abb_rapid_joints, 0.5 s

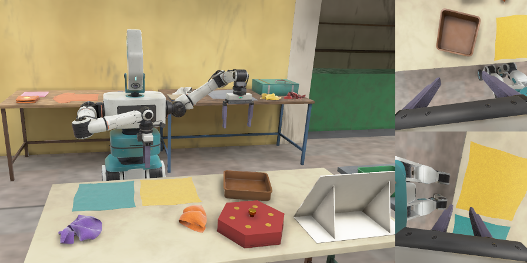R joints 90 9 -81 110 -87 99 11, 320 22 901, 0 0 -100, 100 0 0, 50. L joints 9 122 4 93 123 -101 5, 335 495 1084, 0 0 -100, 0 -100 0, 128. Torso joints 286. Base. Camera 1994 -229 1606, -91 28 -30, 28 96 4
T_ROB_R: MoveAbsJ [90.1,9.4,-80.8,110.4,-86.6,98.6,11.4], vmax, fine, tool0;
T_ROB_R: g_MoveTo 49.9;
T_ROB_L: MoveAbsJ [9.4,122.1,3.5,93.5,123.0,-100.7,4.9], vmax, fine, tool0;
T_ROB_L: g_MoveTo 128.0;
Set_torso [286.0];
Set_base [0.0,0.0,0.0];

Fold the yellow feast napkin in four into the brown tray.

T_ROB_R: MoveAbsJ [90.1,9.1,-80.9,110.2,-86.6,98.7,11.4], vmax, fine, tool0;
T_ROB_L: MoveAbsJ [10.4,121.8,3.0,93.7,122.8,-101.0,4.8], vmax, fine, tool0;
Set_base [-4.1,0.4,-3.3];
